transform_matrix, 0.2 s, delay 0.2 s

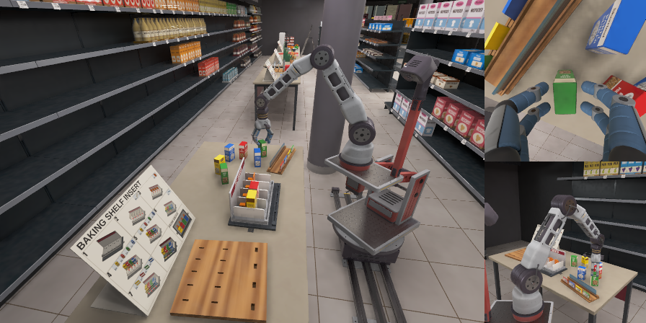R 645 -405 100, 0 0 -100, 99 -16 0, 50, tips 19 -33 147, 18 33 146, -18 33 146, -18 -33 147. Base. Camera 1408 766 747, -41 -77 -49, -87 48 -4
matrix: 0.161 0.987 -0.004 0.645 0.987 -0.161 -0.002 -0.405 -0.002 -0.003 -1.000 0.100; gripper: 0.050; thumb: 0.019 -0.033 0.147; index: 0.018 0.033 0.146; middle: -0.018 0.033 0.146; ring: -0.018 -0.033 0.147
base: 0.000 0.000 0.000

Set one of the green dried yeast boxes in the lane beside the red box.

matrix: 0.161 0.987 -0.003 0.645 0.987 -0.161 -0.002 -0.405 -0.003 -0.003 -1.000 0.095; gripper: 0.035; thumb: 0.019 -0.025 0.147; index: 0.018 0.025 0.146; middle: -0.018 0.026 0.146; ring: -0.018 -0.025 0.147
